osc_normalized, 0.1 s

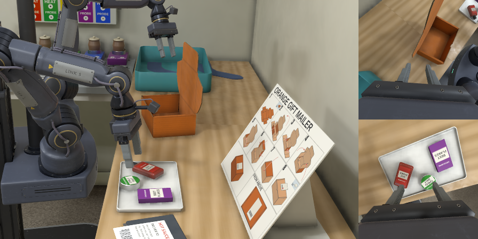R 256 -414 78, 17 -7 -98, -40 -91 -1, 76. L 478 189 216, 15 -46 -88, -91 -40 6, 40. Base. Camera 83 -1623 677, 22 90 -37, 97 -23 3

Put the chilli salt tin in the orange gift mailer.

[-0.027, -0.060, -0.009, 0.007, 0.011, -0.018, -0.38, 0.041, -0.002, 0.024, -0.021, -0.019, -0.103, 0.28, 0.000, 0.000, 0.000]
